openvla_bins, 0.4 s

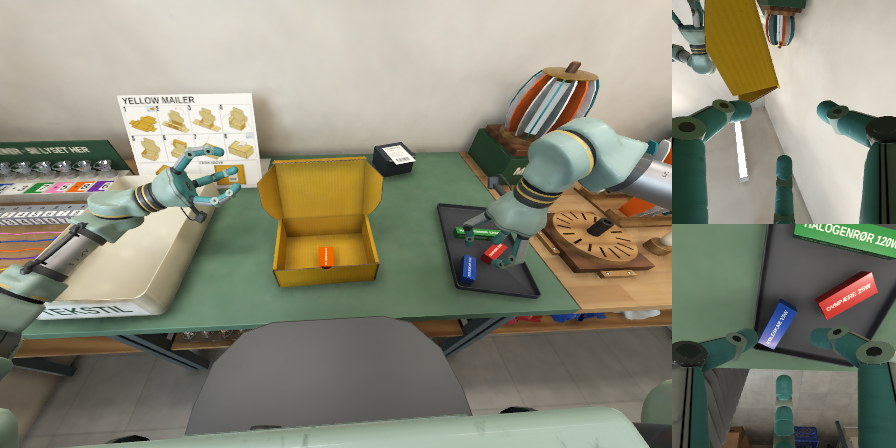R 344 53 506, 0 67 74, 90 32 -29, 57, tips 0 -37 146, 32 18 146, -32 18 146. L -243 -120 505, 91 -38 14, -24 -22 94, 70, tips 0 43 147, 37 -21 147, -37 -21 146. Base. Camera 1335, 0 -67 -74

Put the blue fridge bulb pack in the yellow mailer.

130 151 153 128 127 127 102 128 126 128 130 130 129 126 129 129 128 128 128 128 128 128 126 128 128 128 128 128 128 128 128 128 128 128 128
